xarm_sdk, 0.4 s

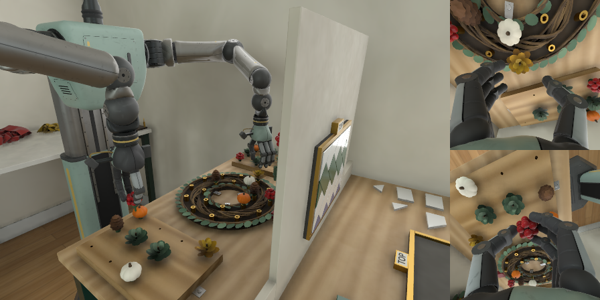R 433 -212 127, 0 0 -100, -94 34 0, 33, tips 0 -21 144, 23 16 145, 0 30 147, -23 16 144. L 573 282 88, 0 -1 -100, -87 49 -1, 68, tips 0 40 144, 23 -41 146, 0 -46 147, -23 -39 146. Base. Camera 946 -581 470, -49 80 -34, 85 52 0
right.set_servo_cartesian([433.4, -211.9, 126.7, 179.8, 0.0, -109.6])
right.set_gripper_position(222)
right.move_thumb(0.0, -21.1, 143.5)
right.move_index(23.0, 15.6, 144.5)
right.move_middle(0.0, 29.5, 147.3)
right.move_ring(-23.0, 16.4, 144.3)
left.set_servo_cartesian([572.9, 281.6, 88.1, -179.7, -0.2, -119.1])
left.set_gripper_position(457)
left.move_thumb(0.0, 39.8, 144.4)
left.move_index(23.0, -40.8, 146.3)
left.move_middle(0.0, -45.7, 146.7)
left.move_ring(-23.0, -39.4, 146.4)
base.move(0.0, 0.0, 0.0)

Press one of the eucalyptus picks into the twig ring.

right.set_servo_cartesian([489.2, -132.2, 127.0, 179.9, 0.2, -109.6])
right.set_gripper_position(120)
right.move_thumb(0.0, -0.1, 135.5)
right.move_index(23.0, 9.6, 142.5)
right.move_middle(0.0, 3.5, 139.3)
right.move_ring(-23.0, 9.4, 142.3)
left.set_servo_cartesian([555.7, 366.9, 104.1, -179.6, -0.1, -113.9])
left.set_gripper_position(451)
left.move_thumb(0.0, 42.6, 145.2)
left.move_index(23.0, -41.5, 146.6)
left.move_middle(0.0, -41.4, 146.9)
left.move_ring(-23.0, -40.9, 147.0)
base.move(-0.1, -0.1, 0.0)
